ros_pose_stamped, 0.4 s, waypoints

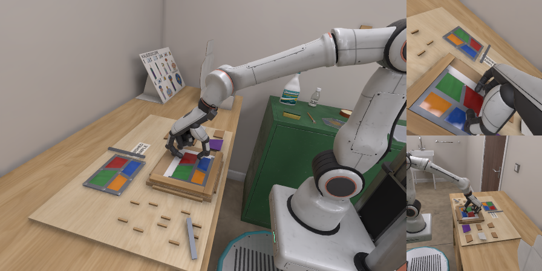R 515 -22 43, -24 0 -97, 97 -1 -24, 33, tips 22 30 161, 22 104 162, 9 64 89, -14 61 80, -31 59 73. Base. Camera 391 541 484, 13 -85 -51, -97 -22 12
pose: {position: {x: 0.5151, y: -0.0224, z: 0.0427}, orientation: {x: -0.707, y: -0.697, z: 0.084, w: 0.085}}
gripper: {position: 0.0327}
thumb: {thumb_x: 0.0222, thumb_y: 0.0298, thumb_z: 0.1613}
index: {index_x: 0.0225, index_y: 0.1038, index_z: 0.1618}
middle: {middle_x: 0.0092, middle_y: 0.0639, middle_z: 0.0890}
ring: {ring_x: -0.0143, ring_y: 0.0613, ring_z: 0.0796}
little: {little_x: -0.0314, little_y: 0.0591, little_z: 0.0727}
base: {forward: 0.0000, left: 0.0000, turn_left: 0.000}

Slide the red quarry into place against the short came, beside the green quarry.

pose: {position: {x: 0.5200, y: -0.0226, z: 0.0545}, orientation: {x: -0.707, y: -0.697, z: 0.086, w: 0.086}}
gripper: {position: 0.0318}
thumb: {thumb_x: 0.0221, thumb_y: 0.0293, thumb_z: 0.1610}
index: {index_x: 0.0235, index_y: 0.1028, index_z: 0.1618}
middle: {middle_x: 0.0092, middle_y: 0.0629, middle_z: 0.0910}
ring: {ring_x: -0.0133, ring_y: 0.0603, ring_z: 0.0806}
little: {little_x: -0.0314, little_y: 0.0581, little_z: 0.0737}
base: {forward: 0.0000, left: -0.0001, turn_left: 0.000}
